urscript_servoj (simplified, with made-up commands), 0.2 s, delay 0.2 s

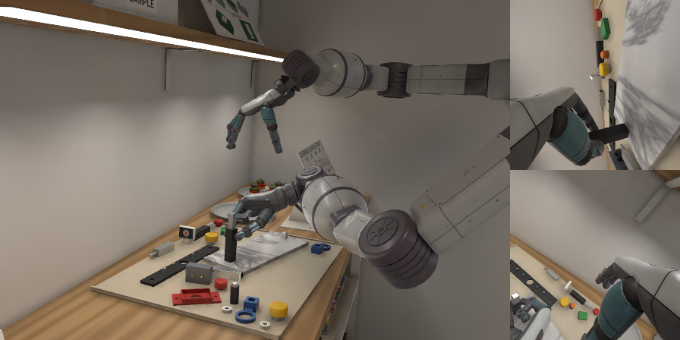R joints 99 41 -86 102 55 -75 65, 772 -106 1130, 0 0 -100, 100 0 0, 119, tips 21 -14 152, 30 130 154, 6 130 155. L joints 55 15 -65 89 -24 -92 14, 764 57 917, 31 82 -49, -94 34 -3, 5, tips 22 -41 153, 23 -77 155, 9 -56 79. Torso joints 544. Base. Camera 370 1216 1327, 28 -94 -19, -95 -30 5
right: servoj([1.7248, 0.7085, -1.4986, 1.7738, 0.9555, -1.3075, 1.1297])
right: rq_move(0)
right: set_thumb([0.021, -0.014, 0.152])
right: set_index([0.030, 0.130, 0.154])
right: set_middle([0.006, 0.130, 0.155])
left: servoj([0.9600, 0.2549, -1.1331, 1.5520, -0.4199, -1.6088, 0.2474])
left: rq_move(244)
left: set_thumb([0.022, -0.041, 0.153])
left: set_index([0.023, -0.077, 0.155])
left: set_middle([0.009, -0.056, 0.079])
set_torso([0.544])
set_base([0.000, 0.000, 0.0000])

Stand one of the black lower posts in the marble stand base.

left: servoj([0.9596, 0.2569, -1.1370, 1.5502, -0.4185, -1.6026, 0.2410])
left: rq_move(240)
left: set_thumb([0.022, -0.040, 0.153])
left: set_index([0.023, -0.079, 0.154])
set_base([0.000, 0.000, -0.0003])
